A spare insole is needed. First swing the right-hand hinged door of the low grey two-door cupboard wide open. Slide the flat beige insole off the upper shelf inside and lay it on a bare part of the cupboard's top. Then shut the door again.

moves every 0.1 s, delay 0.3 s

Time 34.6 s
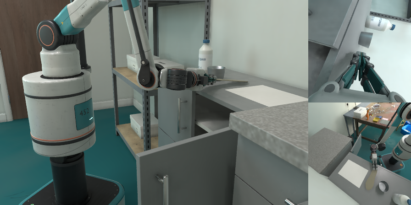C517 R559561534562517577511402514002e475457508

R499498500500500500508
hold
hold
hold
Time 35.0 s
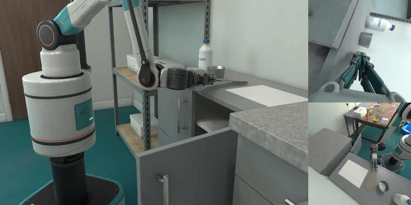C517 R559561534561518577511402514005e474456508

R499499500497500502504
R499499499494500505509
R499499500491500507500
R499499500489500508507
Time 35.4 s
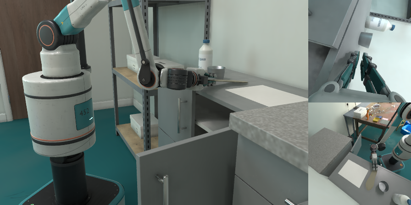C517 R559561534561520577512402516014e474455508

R499498500488501509500
R500498500488501510507
R500498501488500510500
R499498501488500509506
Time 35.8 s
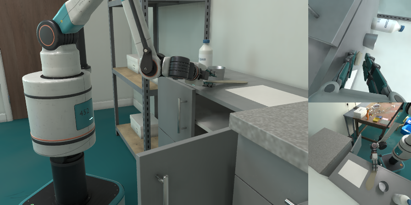C517 R559561534558539572524408531029e469446513

R499498501488500509500
R500497501488500509506
R500497501488501509500
R499497500488501509505
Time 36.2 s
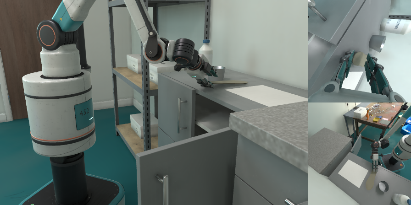C517 R559561534550560563537420547042e463437520

R498497499490500508500
R497498497491500507500
R495499495493500505500
R493499492495500504500
